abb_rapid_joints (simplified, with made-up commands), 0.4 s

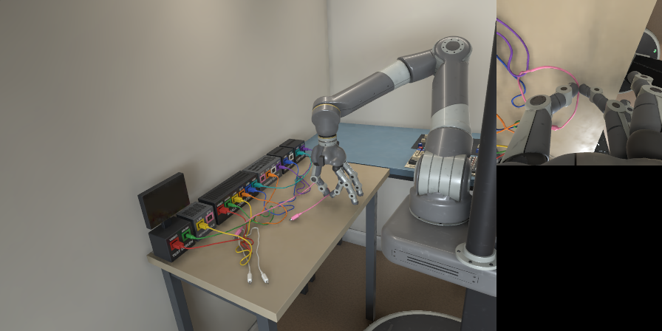R joints 83 51 99 134 -78 82 -165, 410 -35 46, -1 1 -100, -99 -15 0, 0, tips 0 -13 177, 30 94 176, 0 9 179, -30 95 176. Torso joints 606. Base. Camera -143 940 653, 63 -67 -40, -76 -64 -13
MoveAbsJ [83.4,51.2,98.9,134.1,-78.4,82.3,-164.9], v10, fine, tool0;
g_MoveTo 0.0;
Set_thumb [0.0,-13.1,176.6];
Set_index [30.3,94.4,176.2];
Set_middle [0.0,9.1,178.9];
Set_ring [-30.3,94.8,176.2];
Set_torso [606.3];
Set_base [0.0,0.0,0.0];

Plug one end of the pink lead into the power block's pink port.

MoveAbsJ [83.5,52.0,95.7,134.6,-80.3,80.2,-164.8], v60, fine, tool0;
g_MoveTo 0.6;
Set_thumb [0.0,4.2,168.9];
Set_index [30.3,94.3,176.2];
Set_middle [0.0,-16.3,166.2];
Set_ring [-30.3,94.5,176.4];
